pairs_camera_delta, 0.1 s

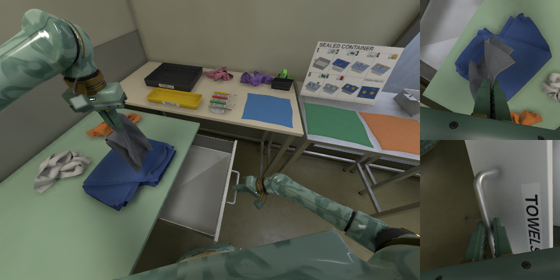R 124 233 668, -69 32 66, -68 -59 -43, 12. L -275 -42 414, -2 65 76, -99 12 -12, 3. Base. Head -10 50. Camera 1371, 0 -64 -77

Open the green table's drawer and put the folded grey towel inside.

R: position x=+6 y=+3 z=+3 rotation rx=-0.2 ry=+0.6 rz=-0.4 grip=-4 | L: position x=+0 y=+0 z=+1 rotation rx=+0.0 ry=+0.0 rz=+0.1 grip=+1 | base forward=+0 left=+0 turn_left=+0.0
